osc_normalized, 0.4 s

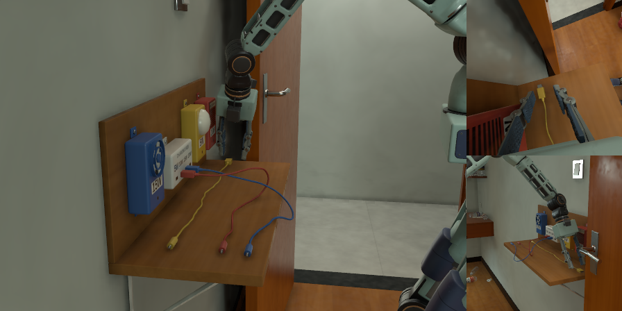R 614 -53 45, 19 -40 -90, -98 -16 -14, 48. Camera 204 1205 368, 30 -92 -25, -95 -31 0

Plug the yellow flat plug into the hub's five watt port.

[0.000, 0.002, -0.060, 0.000, 0.000, 0.000, 0.31]
